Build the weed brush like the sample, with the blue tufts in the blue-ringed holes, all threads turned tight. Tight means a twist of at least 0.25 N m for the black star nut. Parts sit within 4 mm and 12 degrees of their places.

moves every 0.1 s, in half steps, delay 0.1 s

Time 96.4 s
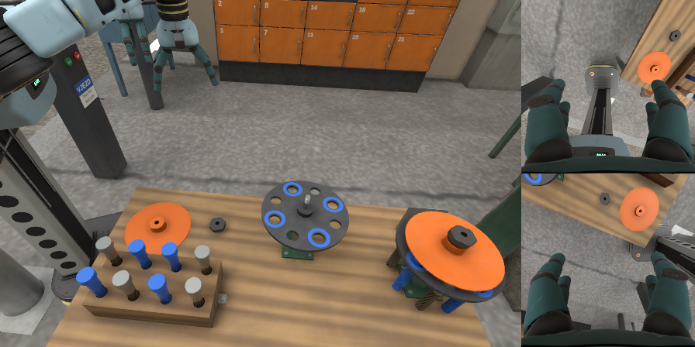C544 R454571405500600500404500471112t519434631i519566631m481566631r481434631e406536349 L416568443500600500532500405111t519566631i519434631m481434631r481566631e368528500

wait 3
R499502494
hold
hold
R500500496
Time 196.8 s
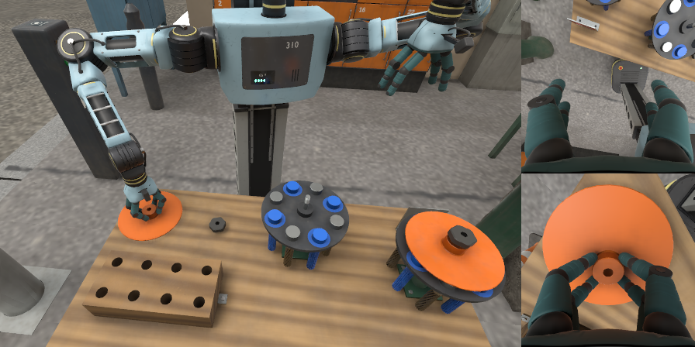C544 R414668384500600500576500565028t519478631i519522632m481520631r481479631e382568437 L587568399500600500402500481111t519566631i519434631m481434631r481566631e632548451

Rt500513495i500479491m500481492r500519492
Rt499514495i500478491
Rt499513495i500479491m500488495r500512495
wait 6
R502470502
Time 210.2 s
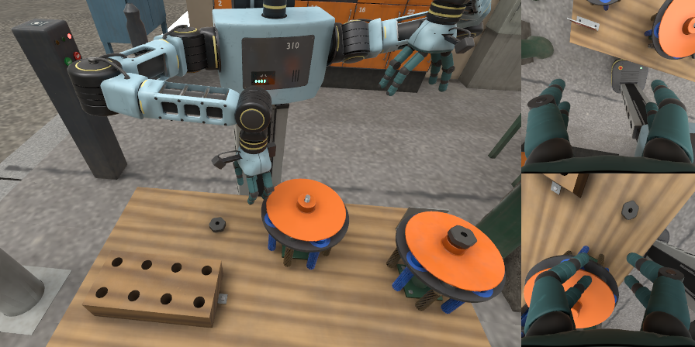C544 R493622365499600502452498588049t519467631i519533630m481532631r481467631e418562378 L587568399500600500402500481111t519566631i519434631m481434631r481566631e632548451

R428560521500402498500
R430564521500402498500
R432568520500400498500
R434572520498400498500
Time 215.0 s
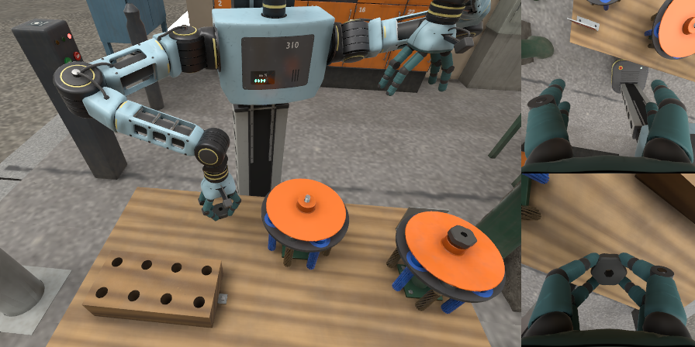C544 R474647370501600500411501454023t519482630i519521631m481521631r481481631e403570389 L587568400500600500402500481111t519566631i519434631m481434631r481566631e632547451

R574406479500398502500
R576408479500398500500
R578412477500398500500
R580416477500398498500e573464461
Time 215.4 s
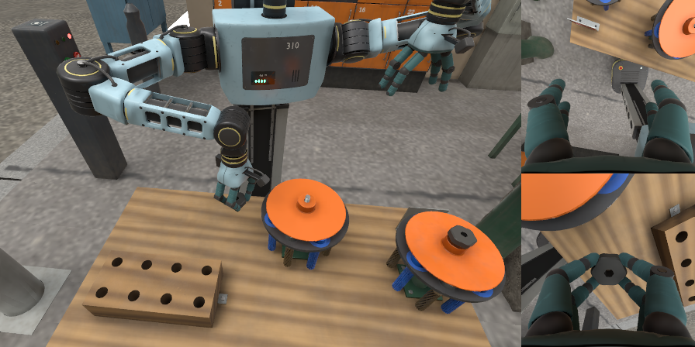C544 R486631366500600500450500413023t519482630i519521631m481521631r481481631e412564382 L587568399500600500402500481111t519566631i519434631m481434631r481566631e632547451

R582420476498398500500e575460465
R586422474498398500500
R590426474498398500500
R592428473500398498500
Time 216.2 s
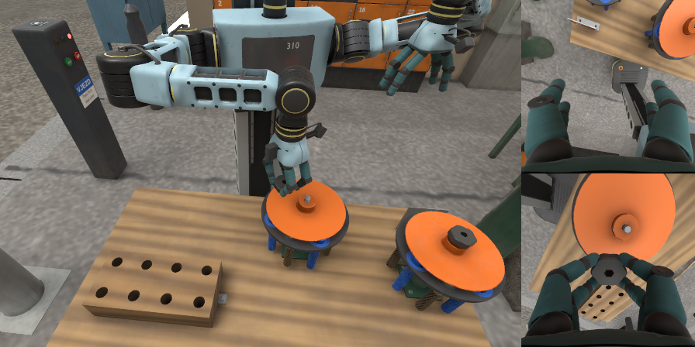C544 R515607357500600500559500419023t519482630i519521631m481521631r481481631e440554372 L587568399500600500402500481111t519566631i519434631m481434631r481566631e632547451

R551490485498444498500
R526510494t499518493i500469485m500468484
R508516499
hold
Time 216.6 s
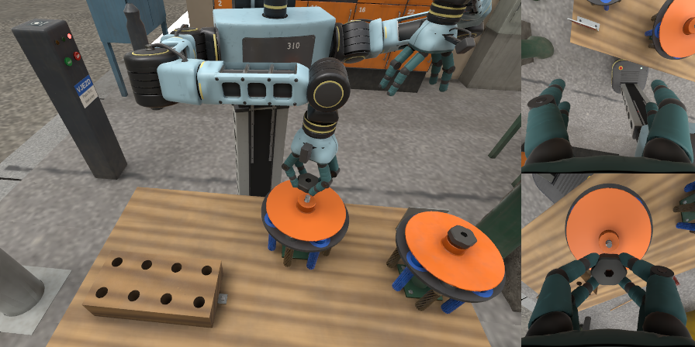C544 R525603354500600500584500446023t519482630i519521631m481521631r481481631e450554371 L588568400500600500402500481111t519566631i519434631m481434631r481566631e632547451

hold
R496500502500500500500
hold
hold
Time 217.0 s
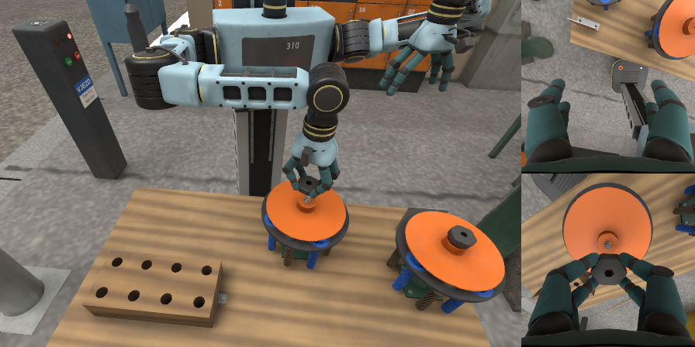C544 R525605354501600500585499447023t519482630i519521631m481521631r481481631e450554371 L587568399500600500402500481111t519566631i519434631m481434631r481566631e632548451

R501504506500494500500
R503508510500488500500
R505514516500482500500
R508516517500480500500
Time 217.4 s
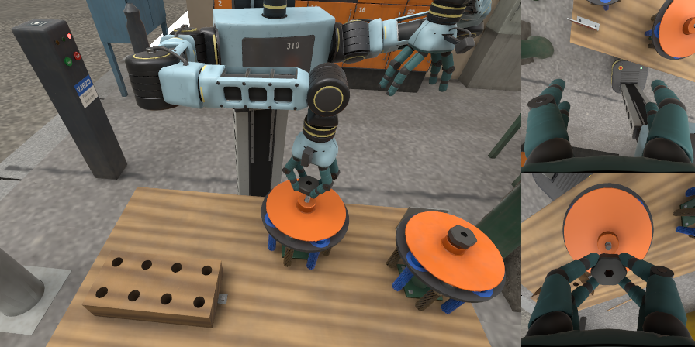C544 R526605354500600500586500449023t519482630i519521631m481521631r481481631e451555371 L587568399500600500402500481111t519566631i519434631m481434631r481566631e632548451

R508520517500478500500
R508524517500480500500
R503530512500486500500
R501534508500492500500
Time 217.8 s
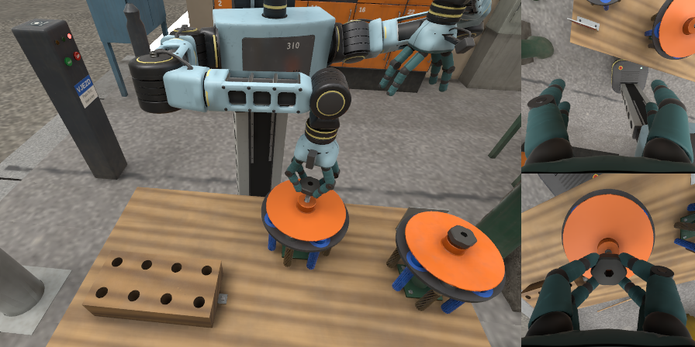C544 R527609356500600500592500460023t519482630i519521631m481521631r481481631e452556371 L588568400500600500402500481111t519566631i519434631m481434631r481566631e632548451

R498530504m500468483r500529486
R498524502
R498520502
R498520502
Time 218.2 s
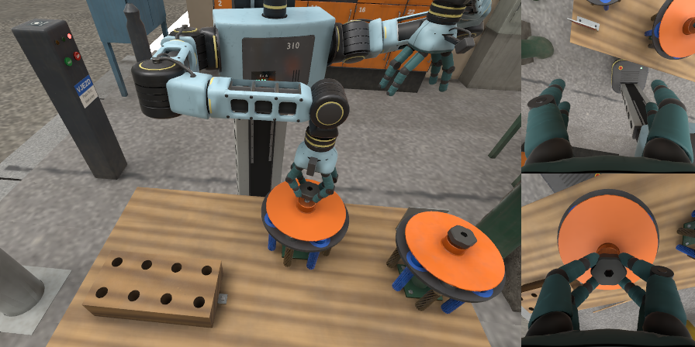C544 R528614357500600500593500463023t519482630i519521631m481520631r481481631e452559370 L588568399500600500402500481111t519566631i519434631m481434631r481566631e632548451

R498514502
R496508502
hold
hold
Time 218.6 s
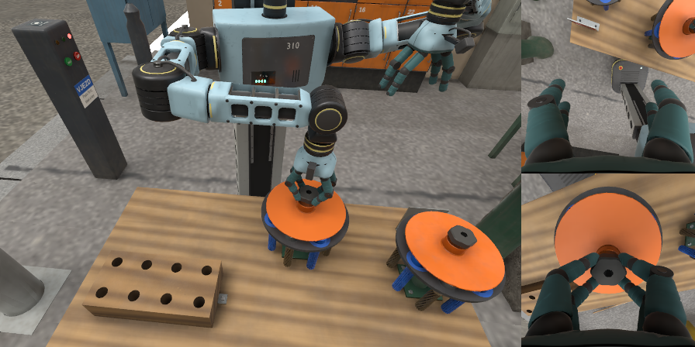C544 R528616357500600500593500463023t519481630i519520631m481520631r481481631e452560370 L587568399500600500402500481111t519566631i519434631m481434631r481566631e632548451

hold
hold
R498502502500546500500
R498502502500590498500e504494500
R498502502500626498500
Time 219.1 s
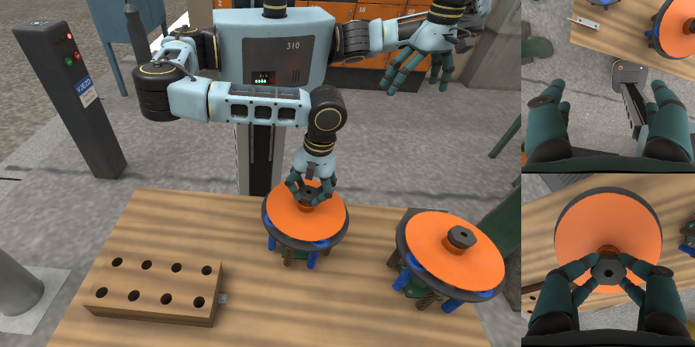C544 R528616357500600500591500459023t519481630i519520631m481520631r481481631e452560370 L588568399500600500402500481111t519566631i519434631m481434631r481566631e632548451

R500502502500640498500
R500502502502646500500
R500502502502648500500
R500502502502648498500e502488502
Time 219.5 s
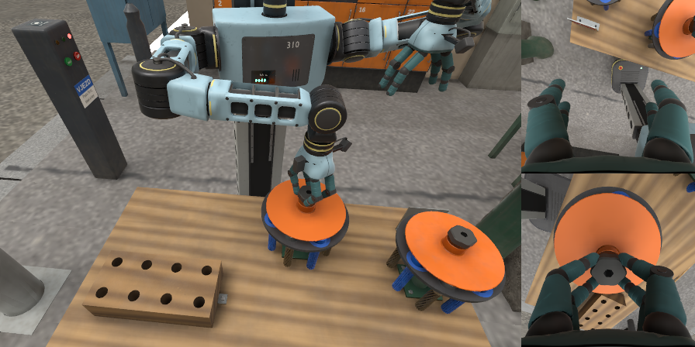C544 R528616357500600499540499409023t519481630i519520631m481520631r481481631e452559370 L587568400500600500402500481111t519566631i519434631m481434631r481566631e632547451

R500502500500648498500
R500502500500648498500
R500502500500648498500
R500502500502648498500
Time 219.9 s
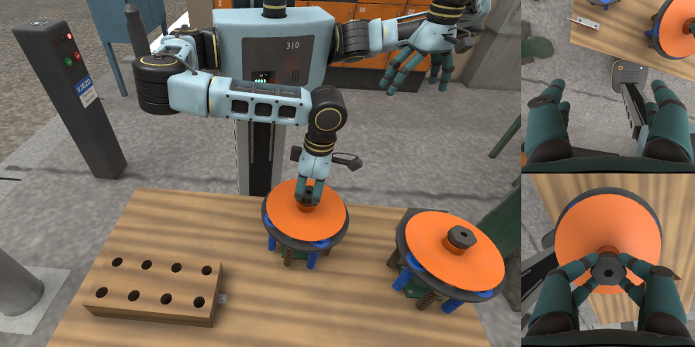C544 R528616357500600500460500408023t519481630i519520631m481520631r481481631e452557371 L587568400500600500402500481111t519566631i519434631m481434631r481566631e632548451

R500502500502648498500
R498502498500648498500
R498502500500648500500
R498502500500648500500
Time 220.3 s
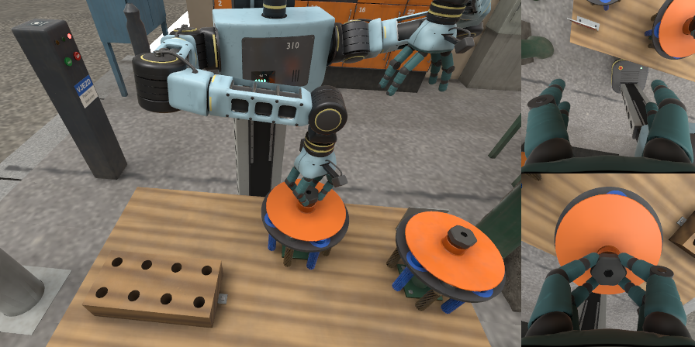C544 R528616357501600500406500467023t519481630i519520630m481520631r481481631e452556371 L587568400500600500402500481111t519566631i519434631m481434631r481566631e632548451

R498502498500648500500
R498502498500648498500
R496502500500648498500
R496502500500648498500e500484502
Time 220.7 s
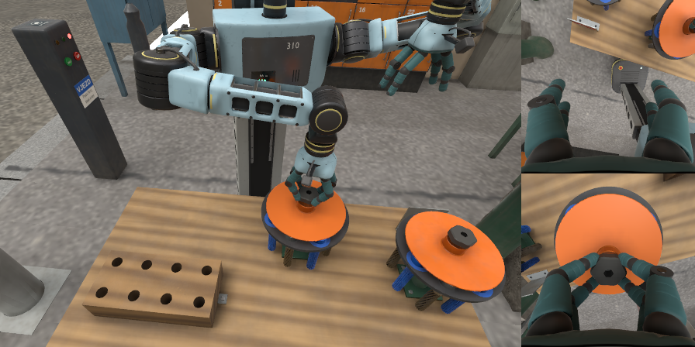C544 R528616357500600500412500547023t519481630i519520630m481520631r481481631e453554371 L588568400500600500402500481111t519566631i519434631m481434631r481566631e632548451

R496502500500648500500
R496502500500648500500
R496502500500648500500
R496502500500648500500
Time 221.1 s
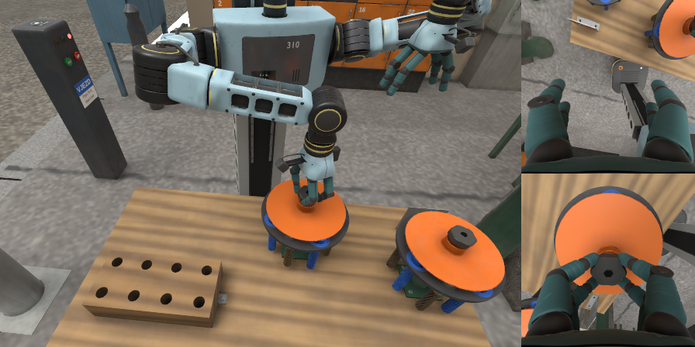C544 R528617357500600500474500597023t519481630i519520630m481520631r481481631e453552371 L588568400500600500402500481111t519566631i519434631m481434631r481566631e632547451

R496502502500648500500
R496502502500648500500
R496502502500648498500
R496502502500648498500e505480506
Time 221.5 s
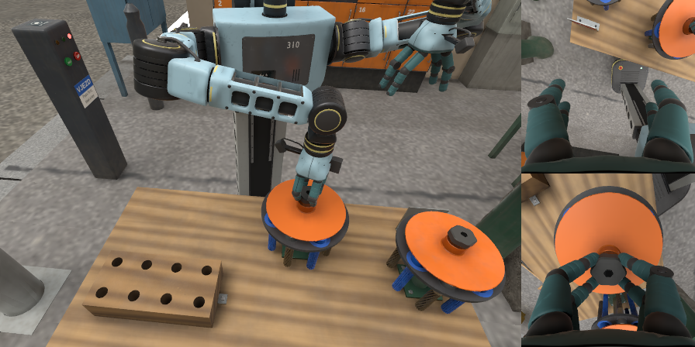C544 R528617357500600500553500585023t519481630i519520630m481520631r481481631e453550372 L588568400500600500402500481111t519566631i519434631m481434631r481566631e632547451

R496502502502640498500
R496502502502602500500
hold
R498502502500524500500
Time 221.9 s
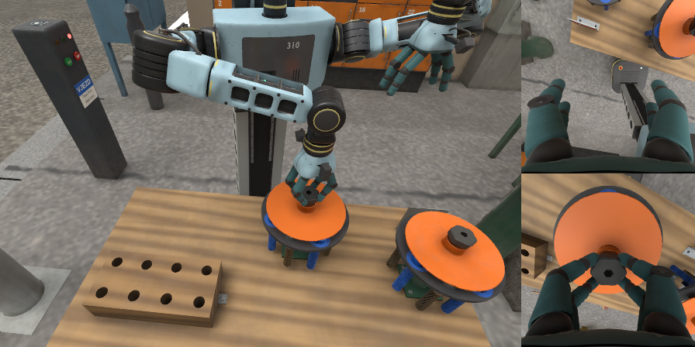C544 R528617357501600500597499525023t519481630i519520630m481520631r481481631e453547373 L588568400500600500402500481111t519566631i519434631m481434631r481566631e632547451

hold
hold
hold
hold
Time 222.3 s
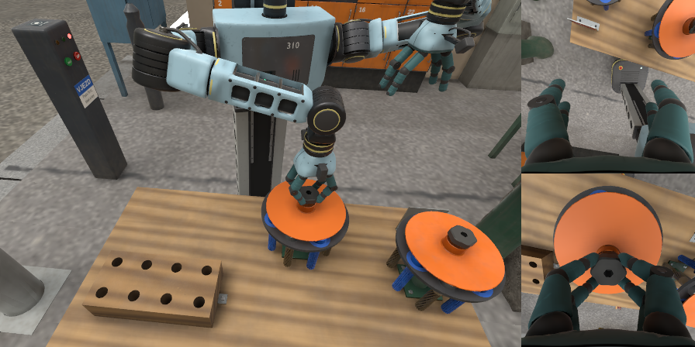C544 R528617357501600500599499515023t519481630i519520630m481520631r481481631e454547373 L587568400500600500402500481111t519566631i519434631m481434631r481566631e632547451

Rt500509497i500484494m500483493r500516494
Rt500501500i500501500m500501500r500501500
Rt500498500i500502500m500502500r500498500
Rt500496500i500504500m500504500r500496500
Rt499489500i500510500m500510500r500489500
Rt499488500i500511500m500511500r500488500
R496498502t499492500i500507500m500507500r500491500
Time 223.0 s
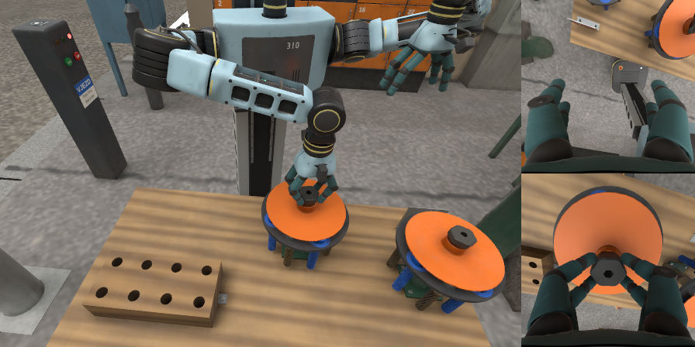C544 R528617357501600500599499515034t519476631i519526631m481526631r481475631e454547373 L588568399500600500402500481111t519566631i519434631m481434631r481566631e632547451

Rt500498500i500502500m500502500r500497500
R498498500500476500500
R500498500500434500500r500501500
R500498500500396500500
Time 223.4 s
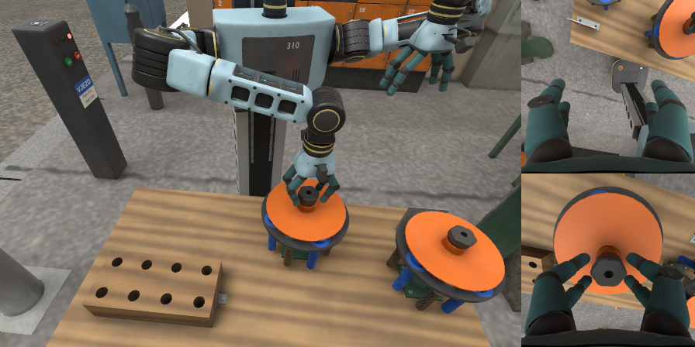C544 R527617357501600500599499517047t519468631i519532631m481532631r481467631e453547373 L587568400500600500402500481111t519566631i519434631m481434631r481566631e632547451

R498498500498372500500
R498500502498364500500
R498500502498360500500
R498500502498360502500
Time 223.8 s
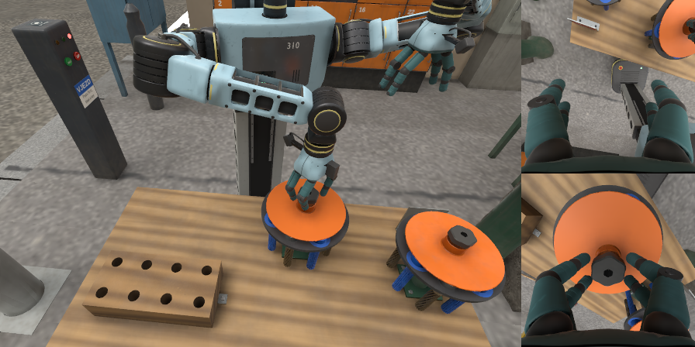C544 R528617357501600500569500572047t519469631i519532631m481532631r481468631e453549372 L588568399500600500402500481111t519566631i519434631m481434631r481566631e632547451

R498498502498358500500
R498498502500358500500
R496498502500358500500
R496498502498360500500
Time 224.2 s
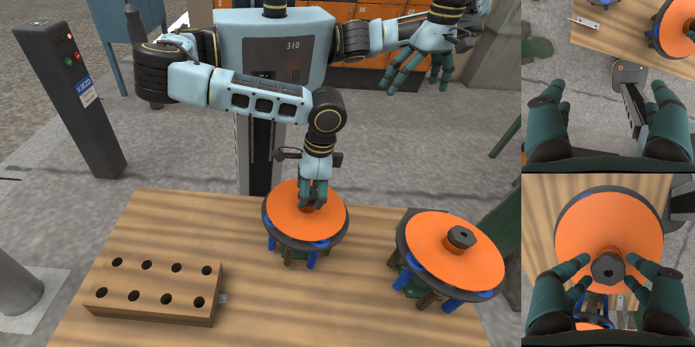C544 R528617357501600500497500600047t519469631i519532631m481532631r481468631e453552371 L588568399500600500402500481111t519566631i519434631m481434631r481566631e632547451

R496498502498360500500
R498498502498360500500e502508498
R498500500498358500500
R498500500498358500500
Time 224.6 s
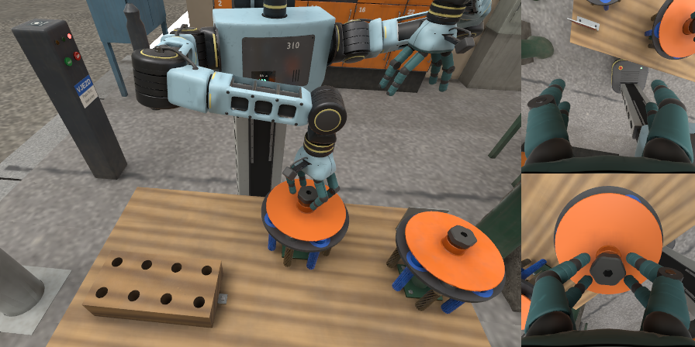C544 R528617357501600500427500568047t519469631i519532631m481532631r481468631e452554371 L587568399500600500402500481111t519566631i519434631m481434631r481566631e632547451

R498500502500358500500
R496498502500358500500
R496498502498360500500
R496498500498360500500
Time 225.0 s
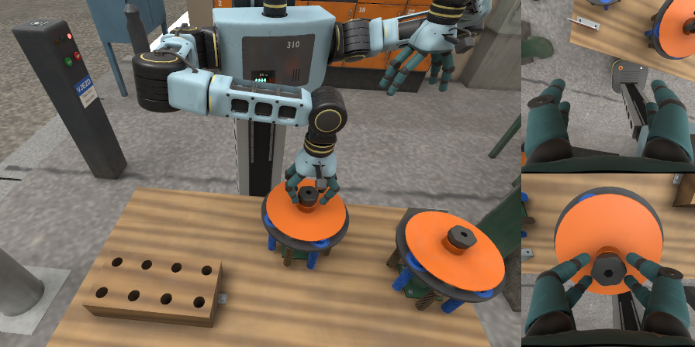C544 R528617357500600500400501495047t519469631i519532631m481532631r481468631e452556371 L588568399500600500402500481111t519566631i519434631m481434631r481566631e632547451

R498498502498360500500
R498498502500358500500
R498500502500358500500
R498498500500358500500
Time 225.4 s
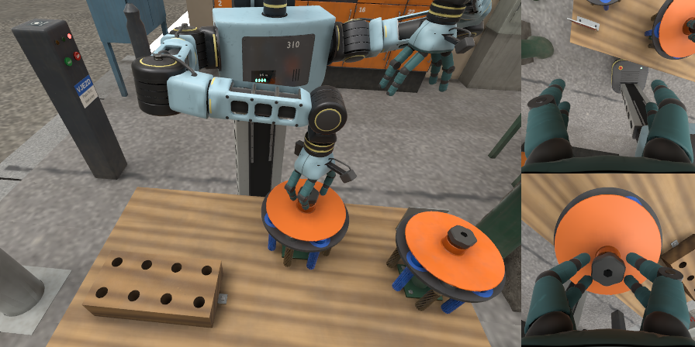C544 R528617357500600500434500425047t519469631i519532631m481532631r481468631e452557371 L588568400500600500402500481111t519566631i519434631m481434631r481566631e632547451

R498498500498358500500e502504500
R498498502498360500500
R498500502498360500500
R498498502500382500500
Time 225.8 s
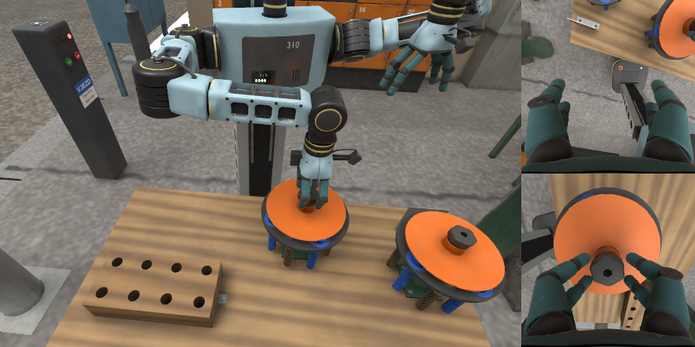C544 R528616357500600500507500400047t519469631i519532631m481532631r481468631e452558370 L588568399500600500402500481111t519566631i519434631m481434631r481566631e632547451

R496498502500424500500
hold
hold
R498500502t500511500i500488500m500488500r500512500
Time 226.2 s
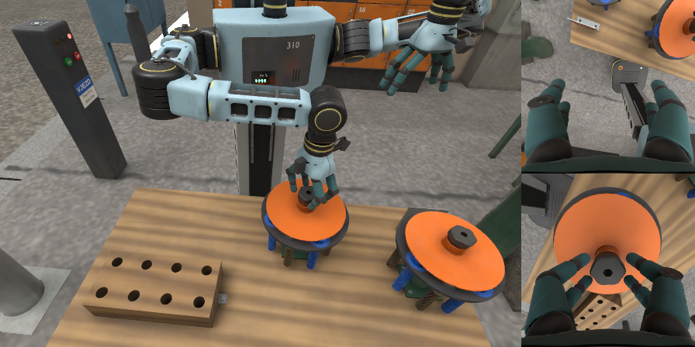C544 R528616357501600500556499417047t519469631i519532631m481532631r481468631e452559370 L588568399500600500402500481111t519566631i519434631m481434631r481566631e632547451

hold
Rt500511500i500488500m500489500r500512500
Rt500503499i500494498m500494498r500506498
Rt500511496i500483494m500482493r500518493
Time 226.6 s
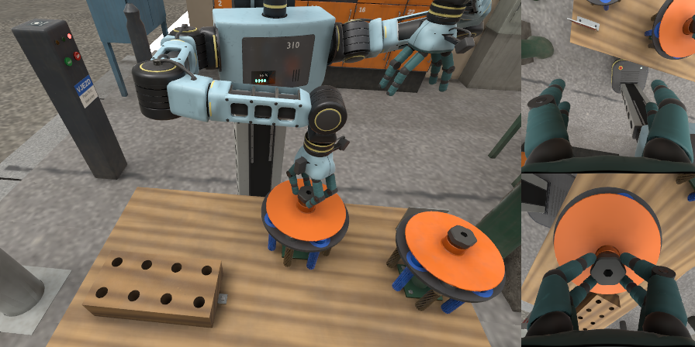C544 R528616357501600500557499418030t519477631i519523631m481523632r481477632e452559370 L587568400500600500402500481111t519566631i519434631m481434631r481566631e632547451

Rt500518492i500472487m500471486r500528486
R498498500500524500500t500519492i500471487m500470486r500530486
R498498500500566500500
R498498500500606500500
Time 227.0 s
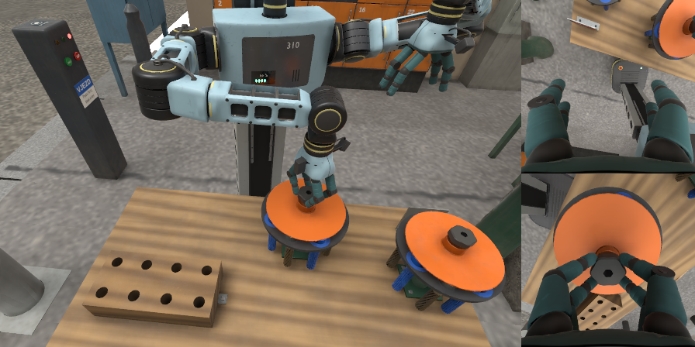C544 R528617357500600500551500414027t519479630i519522630m481522630r481478631e452559370 L587568399500600500402500481111t519566631i519434631m481434631r481566631e632547451

R498498500500630500500e502486502
R498498500500638500500
R498498500500642498500
R498498500500642498500
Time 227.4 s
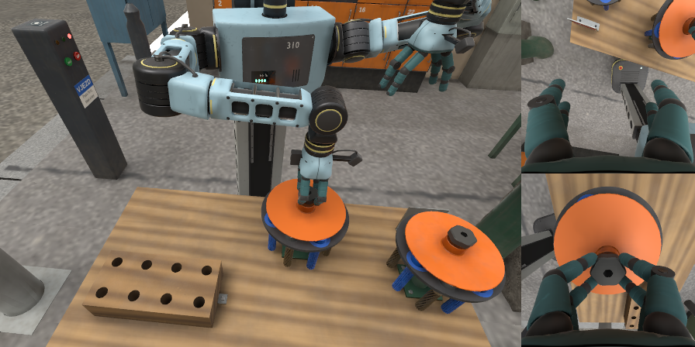C544 R528617357500600500484500401027t519479630i519521630m481522630r481478631e452558371 L588568400500600500402500481111t519566631i519434631m481434631r481566631e632547451

R498498502500642498500
R498498502502642498500
R498498502502642498500
R498498502500644498500
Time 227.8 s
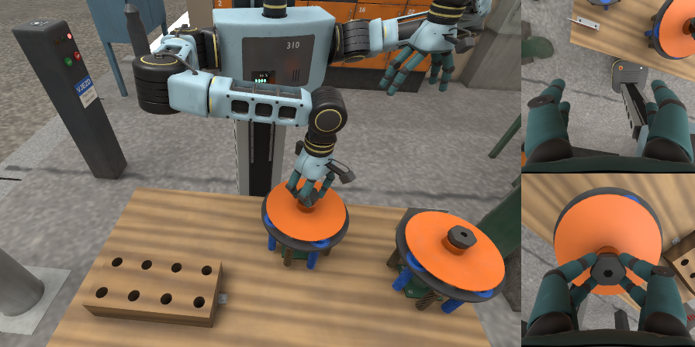C544 R528617357500600500418500443027t519479630i519522630m481522630r481478631e452556371 L588568399500600500402500481111t519566631i519434631m481434631r481566631e632547451

R498498502500644500500
R498498502500644500500
R498498502500642498500e502486502
R498498502500642498500
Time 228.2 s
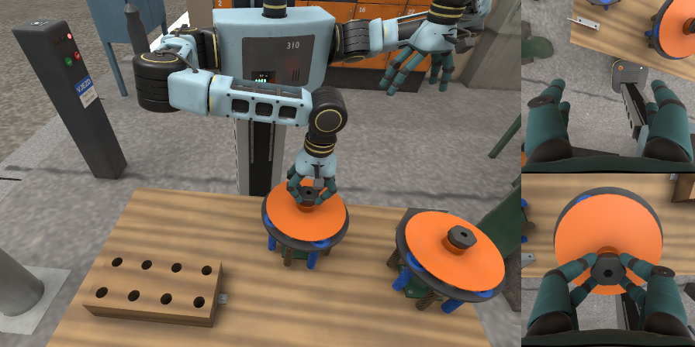C544 R528617357500600500402500520027t519479630i519522630m481522630r481478631e452555371 L587568399500600500402500481111t519566631i519434631m481434631r481566631e632547451

R498498502500642498500
R498498502500642498500
R498498502500642498500
R498498502500642500500
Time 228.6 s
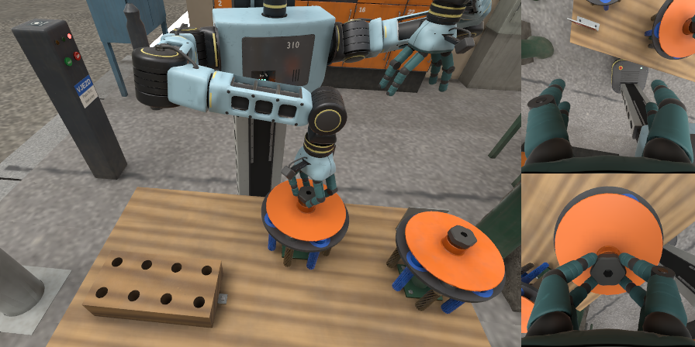C544 R528617357500600500446500584027t519479630i519522630m481522630r481478631e453553371 L587568399500600500402500481111t519566631i519434631m481434631r481566631e632547451

R498498502500644500500
R498498502500644498500e504482504
R498498502500644498500
R498498502500642498500
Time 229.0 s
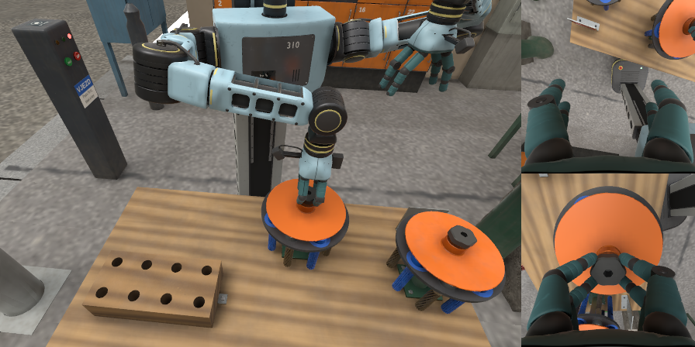C544 R528617357500600500523500597027t519479630i519522630m481522630r481478631e453551372 L587568399500600500402500481111t519566631i519434631m481434631r481566631e632547451

R498498500500642500500
R498498500500642500500
R498498500500642500500
R498498500500618500500
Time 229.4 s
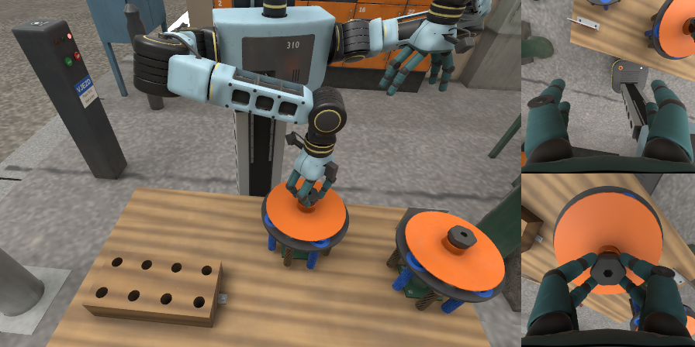C544 R528617357500600500586500551027t519479630i519522630m481522630r481478631e453549372 L587568400500600500402500481111t519566631i519434631m481434631r481566631e632547451

R498498500500576498500
hold
R498498500500514500500
hold
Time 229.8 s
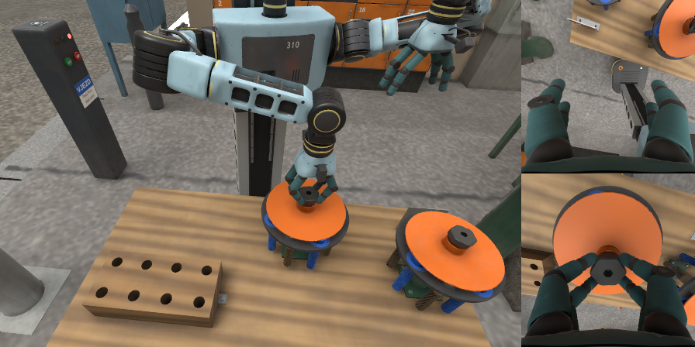C544 R528617357501600500599499511027t519479630i519522630m481522630r481478631e454547373 L587568400500600500402500481111t519566631i519434631m481434631r481566631e632547451

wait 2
Rt499513495i501478491m501478491r501522491
Rt500505499i500492498m500492498r500508498
Rt500499500i500501500m500501500r500499500
Rt500497500i500503500m500503500r500497500
Rt500496500i500505500m500505500r500496500
Rt500492500i500508500m500508500r500492500
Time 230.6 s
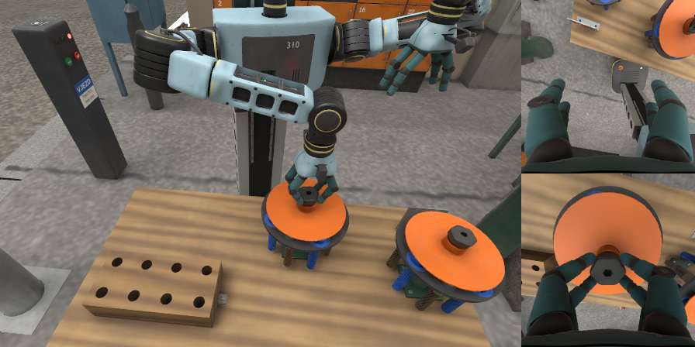C544 R528617357500600500600500510032t519476630i519524631m481524631r481476631e454547373 L588568400500600500402500481111t519566631i519434631m481434631r481566631e632547451

hold
Rt499496501m500504500r500496500
R496498504500492500500
R496498502500454500500
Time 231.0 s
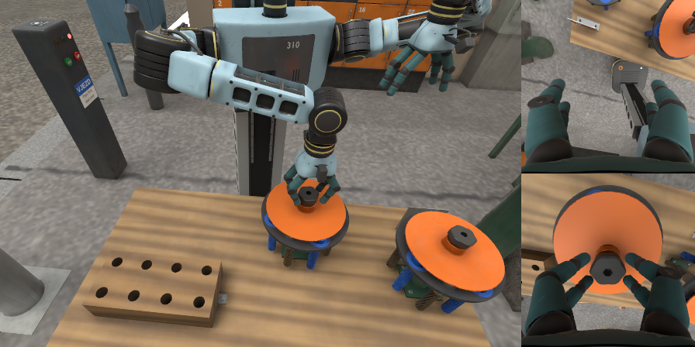C544 R528617357500600500600500510046t519469630i519531631m481531631r481469631e454547373 L588568399500600500402500481111t519566631i519434631m481434631r481566631e632547451

R498498502500412500500
R498500502500380500500
R498500502500364500500
R498500502498360500500
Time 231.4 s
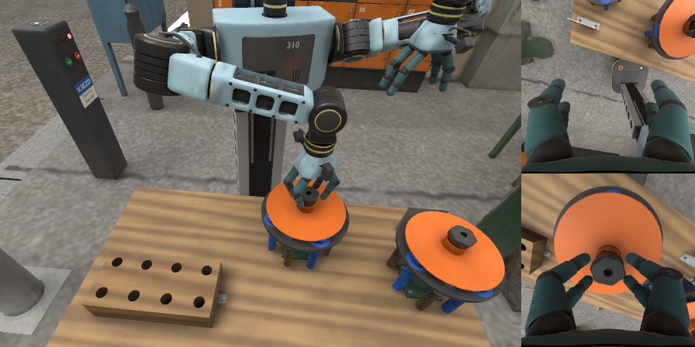C544 R528617357500600500589500546047t518469631i519531630m481531631r481469631e454549372 L588568399500600500402500481111t519566631i519434631m481434631r481566631e632547451

R498500502498358500500
R498498502498356500500
R496498502500356500500e500510498
R498498502500356500500
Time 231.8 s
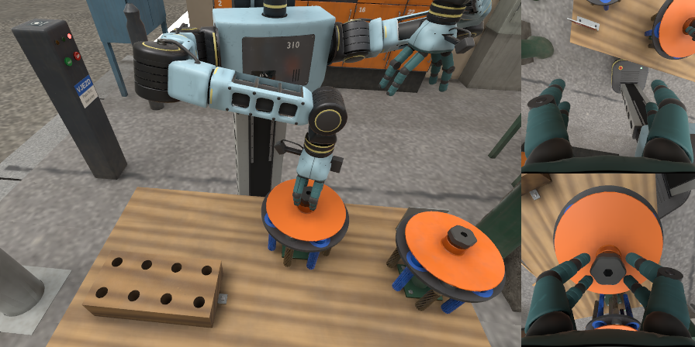C544 R528617357500600500529500596047t518469631i519531630m481531631r481469631e453551372 L588568399500600500402500481111t519566631i519434631m481434631r481566631e632547451

R498500500500356500500
R498500500498356500500
R496500500498358500500
R496498502498358500500
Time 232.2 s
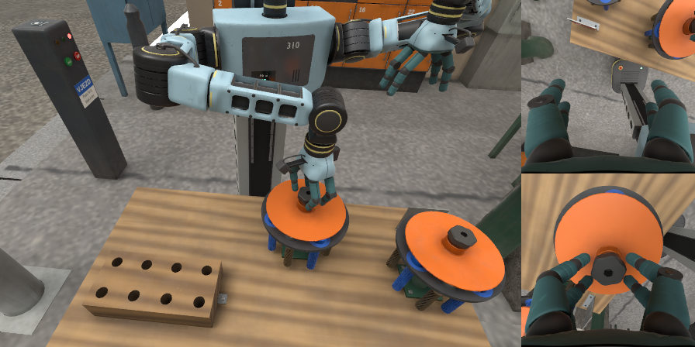C544 R528617357500600500450500587047t518469631i519531630m481531631r481469631e453553371 L588568399500600500402500481111t519566631i519434631m481434631r481566631e632547451

R496498502500358500500
R498498502500356500500
R498498502500356500500
R498500502498356500500
